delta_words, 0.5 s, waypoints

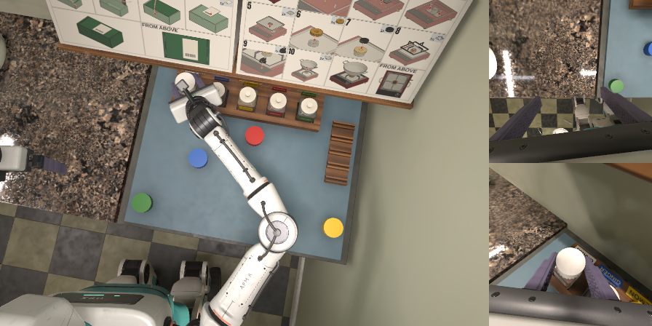R -165 1027 391, -31 69 65, 90 -1 43, 57. L -500 879 120, 0 100 0, 100 0 -2, 128. Base. Camera 1158, 1 99 15, 100 -1 0

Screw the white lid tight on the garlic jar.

R right 1 down 2 cw 40 close 10 L right 0 tipaway 0 B500500500
